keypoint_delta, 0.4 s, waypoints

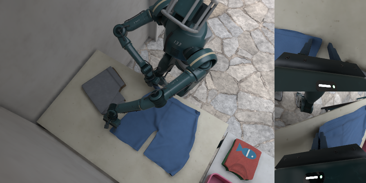R 89 1461 623, 38 87 -31, 73 -49 -48, 3. L -236 1468 338, -18 92 -35, -83 5 56, 53. Base. Camera 1498, -4 92 38, 100 4 0

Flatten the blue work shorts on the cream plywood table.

R500500500503498498497502502 L500511500500500499500499499
